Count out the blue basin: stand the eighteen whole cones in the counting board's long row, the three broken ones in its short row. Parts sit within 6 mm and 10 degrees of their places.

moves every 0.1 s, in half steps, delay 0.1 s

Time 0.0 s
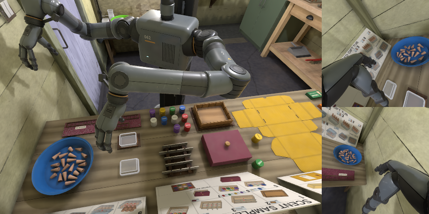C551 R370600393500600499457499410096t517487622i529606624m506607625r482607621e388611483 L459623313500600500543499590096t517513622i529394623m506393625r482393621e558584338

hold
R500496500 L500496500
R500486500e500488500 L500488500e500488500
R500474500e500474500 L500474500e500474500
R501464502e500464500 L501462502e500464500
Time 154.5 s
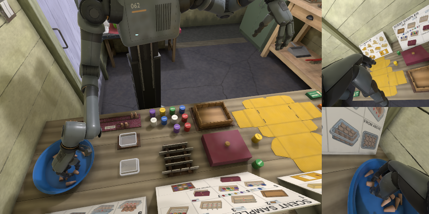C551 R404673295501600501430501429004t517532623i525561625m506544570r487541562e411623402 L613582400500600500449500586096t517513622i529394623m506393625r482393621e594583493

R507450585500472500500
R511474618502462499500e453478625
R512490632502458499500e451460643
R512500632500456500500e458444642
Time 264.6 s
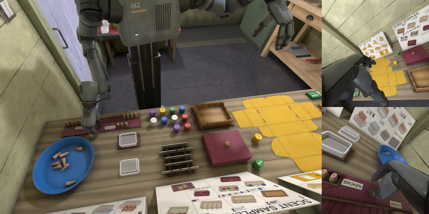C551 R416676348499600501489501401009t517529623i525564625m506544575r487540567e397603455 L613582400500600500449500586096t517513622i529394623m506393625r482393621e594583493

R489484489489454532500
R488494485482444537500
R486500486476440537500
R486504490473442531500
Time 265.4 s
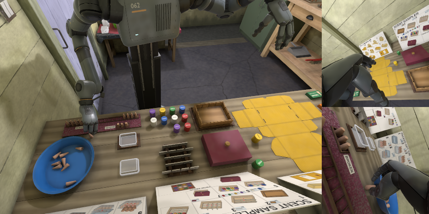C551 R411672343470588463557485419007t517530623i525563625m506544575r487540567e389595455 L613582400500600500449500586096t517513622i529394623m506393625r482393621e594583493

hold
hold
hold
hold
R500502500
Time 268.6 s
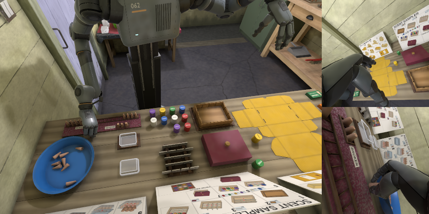C551 R409678340470587460560485422001t517534623i525558625m506544574r487540566e391599454 L613582400500600500449500586096t517513622i529394623m506393625r482393621e594583493

hold
hold
R500498500
R500492500
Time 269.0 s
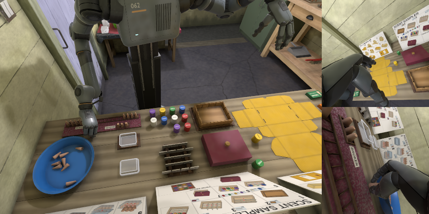C551 R409678340470587460560485422001t517534623i524558625m506544572r487540564e391599454 L613582400500600500449500586096t517513622i529394623m506393625r482393621e594583493

R500478500
R500462504500504500500
R493448520500518500500
R486442537499534498500
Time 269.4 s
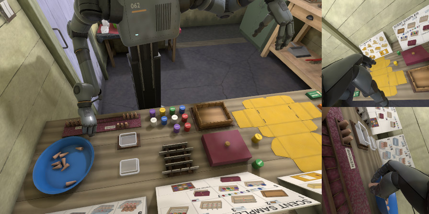C551 R409673341470587460560485421001t517534623i524558625m506544572r487540564e389596454 L613582400500600500449500586096t517513622i529394623m506393625r482393621e594583493

R478460560499556498500
R470488573498570501500e643518583
R471516571498568501500e630516555
R478536555500554500500e592512527
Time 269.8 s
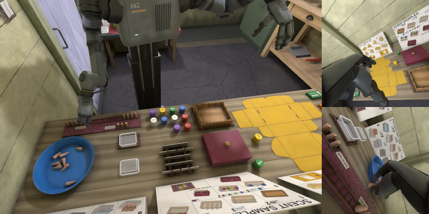C551 R404665353458587474525484405001t517534623i524558625m506544572r487540564e408596470 L613582400501600500449500586096t517513622i529394623m506393625r482393621e594583493

R486540531500532500500e541510506
R493534511e500508494
R498520501500502500500e489504493
hold
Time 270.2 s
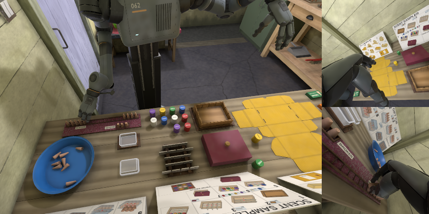C551 R401673362453587485500483401001t517534623i524558625m506544572r487540564e419598473 L613582400500600500449500586096t517513622i529394623m506393625r482393621e594583493

hold
hold
hold
hold
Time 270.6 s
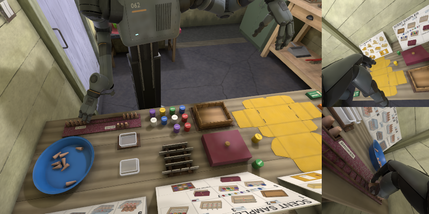C551 R401673362453587485500483401001t517534623i524558625m506544572r487540564e418598473 L613582400500600500449500586096t517513622i529394623m506393625r482393621e594583493

R501508502501500502500e497502499
R501514504500500504500e494502496
R503516501e489504493
R502514499e485502495
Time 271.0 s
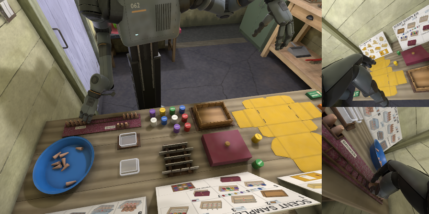C551 R401675362451586485500483401001t517534623i524558625m506544572r487540564e418598472 L613582400500600500449500586096t517513622i529394623m506393625r482393621e594583493

R500510500
hold
hold
R500500500
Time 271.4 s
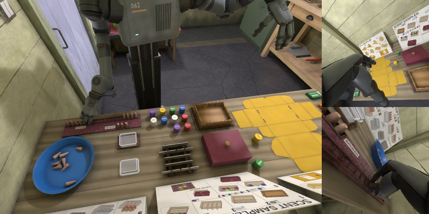C551 R402676362451586485500483402001t516534623i524558625m506544572r487540564e416599471 L613582400500600500449500586096t517513622i529394623m506393625r482393621e594583493

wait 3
Rm500500499r500500499
Rt500501500i500499500
Rt500499500i500501500m500500501r500500501
Rm500500501r500500501
Rt500498500i500502500
Rt500497500i500503500
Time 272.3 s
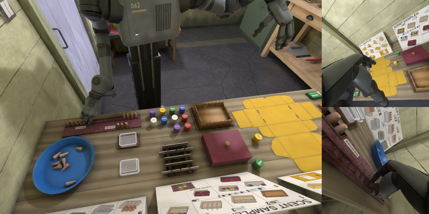C551 R402676362451586485500483401002t516533623i525559625m506544572r487540564e416599471 L613582400500600500449500586096t517513622i529394623m506393625r482393621e594583493

Rt500495500i500504500
Rt500497500i500504500m500500501r500500501
Rm500500502r500500502
Rt501500500m500500502
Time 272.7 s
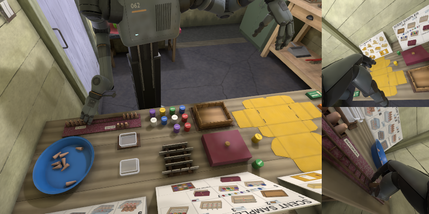C551 R402676362451586485500483401008t516529624i525563625m506544572r487540565e416599471 L613582400500600500449500586096t517513622i529394623m506393625r482393621e594583493

Rm500500502
Rr500500501
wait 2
R498486501e478490500
R501472502e458478501
R505464502e453474501
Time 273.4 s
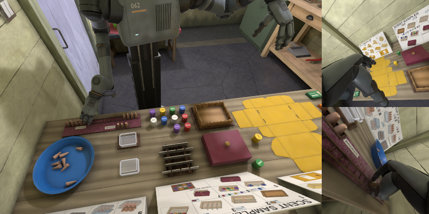C551 R402675362451586485500483401009t517529624i525564625m506544575r487540567e414598471 L613582400500600500449500586096t517513622i529394623m506393625r482393621e594583493

R510462498499502498500e463480497
R504454477500518496500e485510482
R494450451503538492500e511552462
R484466425503554486500e517590421
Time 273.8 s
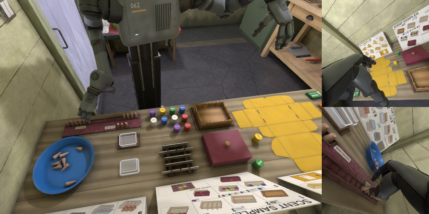C551 R402666360452587487494483402009t517529624i525564625m506544575r487540567e407595470 L612582400501600500449500586096t517513622i529394623m506393625r482393621e594583493

R476484409503564484500e515606383
R471494400500570483500e514600356
R469498401498572484500e523584346
R469498401496572484500e532566342
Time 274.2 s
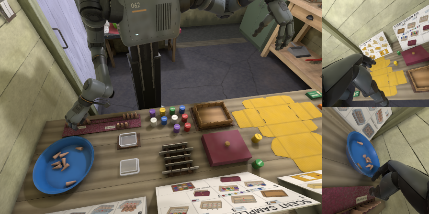C551 R397662342461592508449486415009t517529624i525564625m506544575r487540567e410615447 L613582400500600500449500586096t517513622i529394623m506393625r482393621e594583493

R469500403494572485500e543546343
R469508403491572486500e548526345
R471518406489570489500
R477534421491558493500
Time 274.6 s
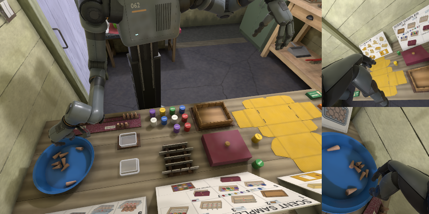C551 R391662322480596520411491454009t517529624i525564625m506544575r487540567e418626413 L613582400500600500449500586096t517513622i529394623m506393625r482393621e594583494

R482548442492542495500
R491544469495524498500
R496532489
R499516498
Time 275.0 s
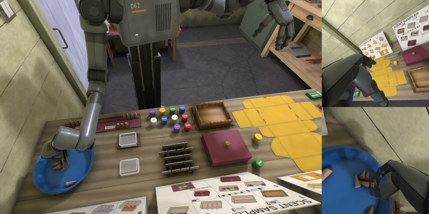C551 R387671309492598520401494486009t517529624i525564625m506544575r487540567e424624393 L613582399501600500449500586096t517513622i529394623m506393625r482393621e594583494

R500504500498500501500
hold
hold
hold
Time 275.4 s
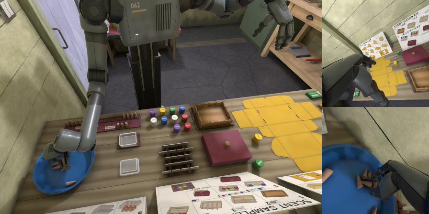C551 R387673309492598519401494487009t517529624i525564625m506544575r487540567e424624393 L613582400500600500449500586096t517513622i529394623m506393625r482393621e594583493

hold
R501502502
R500506500
R499508498
R499510498
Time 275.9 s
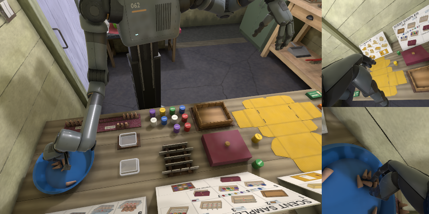C551 R387674309491598519401494487009t517529624i525564625m506544575r487540567e424624393 L613582400500600500449500586096t517513622i529394623m506393625r482393621e594583493

R500512500
R502512499
R502510499
R500510500
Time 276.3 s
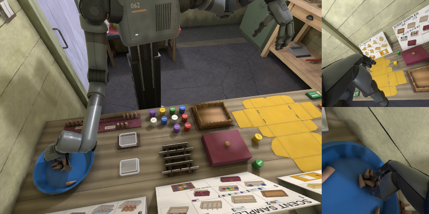C551 R387676309491598519401494487009t517529624i525564625m506544575r487540567e424624393 L613582400500600500449500586096t517513622i529394623m506393625r482393621e594583493

R500512500
R500512500
R500500500
hold
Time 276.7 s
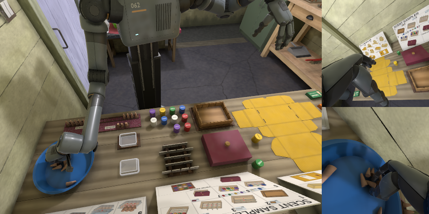C551 R387678308491598519401494487008t516529623i525564625m506544575r487540567e425624392 L613582400500600500449500586096t517513622i529394623m506393625r482393621e594583493

hold
hold
hold
hold
Rt500501500i500497500
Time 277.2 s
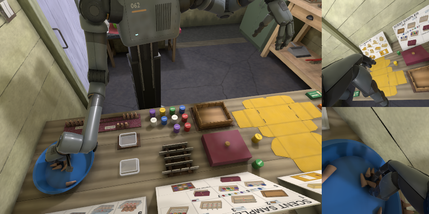C551 R387678309492598519401494487008t517529623i525564625m506544575r487540567e425624392 L613582400500600500449500586096t517513622i529394623m506393625r482393621e594583493

Rt500505500i500494500
Ri499494500
R500500500t500504500i499493499
hold
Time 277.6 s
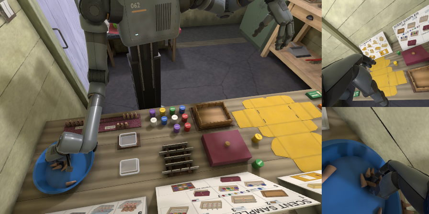C551 R387678308491598519401494487003t517532624i525560626m506544575r487540567e425624392 L613582400500600500449500586096t517513622i529394623m506393625r482393621e594583493

R500500500m500500499r500500499
Rt501503499m500500498r500500498
Rm500500497
Ri500498499r500500498
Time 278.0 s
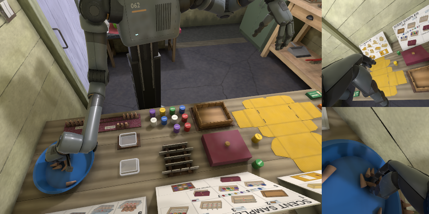C551 R387678309492598519401494487002t517532624i524558625m506544573r487540565e425624392 L613582400500600500449500586096t517513622i529394623m506393625r482393621e594583493

hold
hold
R507498502500496500500
R515496505500492500500
R523498509500482500500
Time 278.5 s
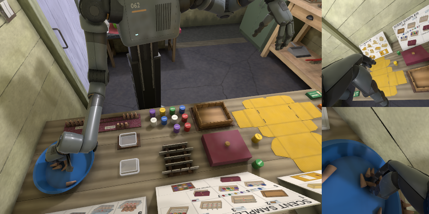C551 R387677309491598519401494486002t517532623i525558625m506544572r487540564e425624393 L613582400500600500449500586096t517513622i529394623m506393625r482393621e594583493

R526500512500474500500e483506541
R523500510500474500500e470502539
R516502509499478498500e475502531
R508502503499486498500
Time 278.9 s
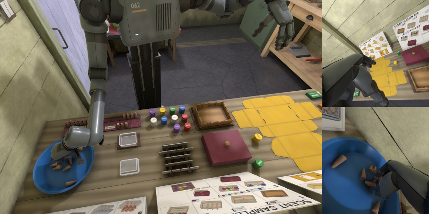C551 R393677310488598517405494470002t517532623i525558625m506544572r487540564e422625400 L613582400500600500449500586096t517513622i529394623m506393625r482393621e594583493

hold
hold
Rt500502499m500500499
Rt500501500i500499500m500500499
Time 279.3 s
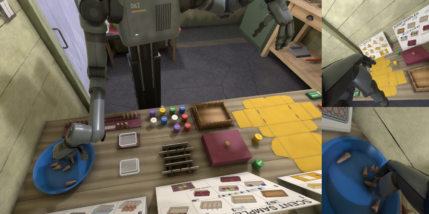C551 R394677311487598516407494464002t517532623i525558625m506544572r487540564e420626402 L613582400500600500449500586096t517513622i529394623m506393625r482393621e594583493

Rt500499500i500501500m500500501
Rt500499500i500502500m500500501
Rt500498500i500502500
Rt500497500i500503500
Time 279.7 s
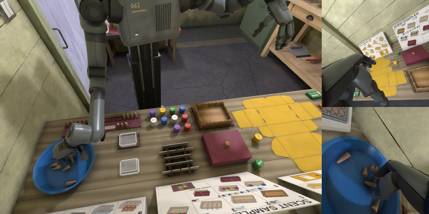C551 R393677311488598516407494464003t516532623i525559625m506544572r487540564e420626402 L613582400500600500449500586096t517513622i529394623m506393625r482393621e594583493

Ri500504500m500500501r500500501
Rm500500502r500500502
Rm500500502
Rm500500502r500500502
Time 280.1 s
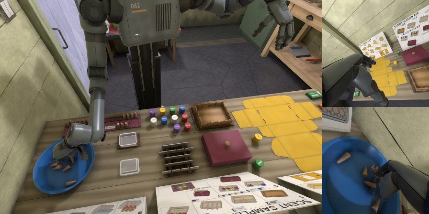C551 R394677311488598516407494464008t516529623i525563625m506544573r487540565e420626402 L613582400500600500449500586096t517513622i529394623m506393625r482393621e594583493

hold
hold
R497500508490502491500
R494498513478504483500
R492498514478504481500
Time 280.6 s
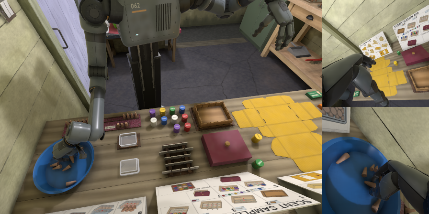C551 R393678312492599511406497465008t516529623i525564625m506544575r487540567e420626404 L613582399500600500449500586096t517513622i529394623m506393625r482393621e594583493

R493498511484504485500e487498533
R498500505491502493500e486496518
R498500501
hold
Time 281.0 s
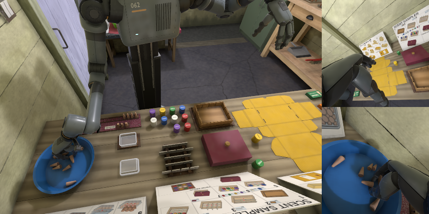C551 R393677313501600501406501467008t516529623i525564625m506544575r487540567e418626411 L613582400500600500449500586096t517513622i529394623m506393625r482393621e594583493

hold
hold
R498502501
R498506501
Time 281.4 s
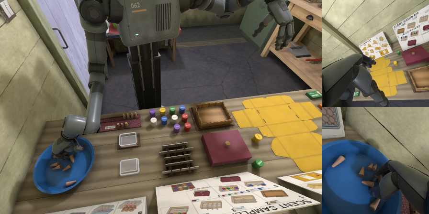C551 R393677313501600501406501467008t516529623i525564625m506544575r487540567e418626412 L613582400500600500449500586096t517513622i529394623m506393625r482393621e594583493

hold
R500502500
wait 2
Rt500505500i499494500
hold
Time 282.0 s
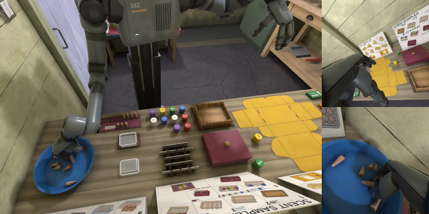C551 R392678313501600501406501467008t516529623i525564625m506544575r487540567e418626412 L613582400500600500449500586096t517513622i529394623m506393625r482393621e594583494

Ri499494499
Rt501501500
Rt501503499i499495498m500500498r500500498
R500502500m500500497r500500497
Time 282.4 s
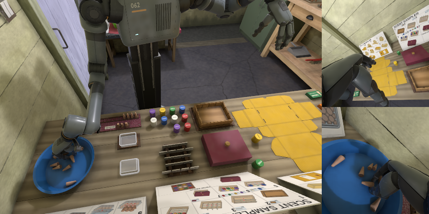C551 R392678313501600501406501467004t516531624i525560625m506544575r487540567e418626412 L613582400500600500449500586096t517513622i529394623m506393625r482393621e594583494

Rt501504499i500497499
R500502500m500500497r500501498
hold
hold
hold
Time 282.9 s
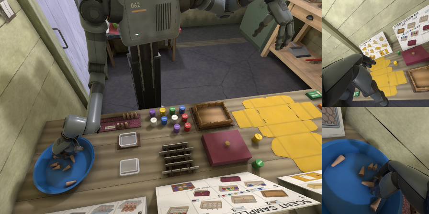C551 R392678313501600501406501467004t516531624i525559625m506544570r487541563e418626411 L613582400500600500449500586096t517513622i529394623m506393625r482393621e594583494

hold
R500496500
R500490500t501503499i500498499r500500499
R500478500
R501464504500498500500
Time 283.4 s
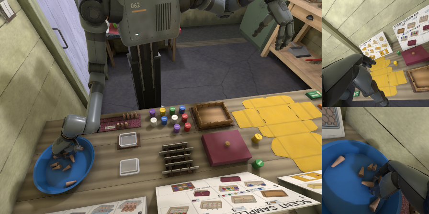C551 R392677313501600501406501467004t516531624i525560625m506544570r487541562e418626412 L613582400500600500449500586096t517513622i529394623m506393625r482393621e594583494

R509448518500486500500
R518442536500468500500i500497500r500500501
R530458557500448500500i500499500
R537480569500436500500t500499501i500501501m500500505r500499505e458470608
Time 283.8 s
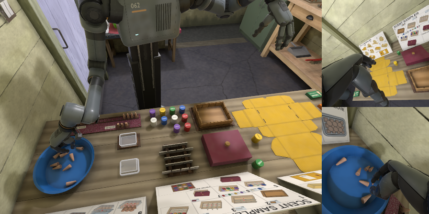C551 R396666318501600501413501451000t517533623i524557624m506544570r487541562e416625418 L613582399500600500449500586096t517513622i529394623m506393625r482393621e594583494

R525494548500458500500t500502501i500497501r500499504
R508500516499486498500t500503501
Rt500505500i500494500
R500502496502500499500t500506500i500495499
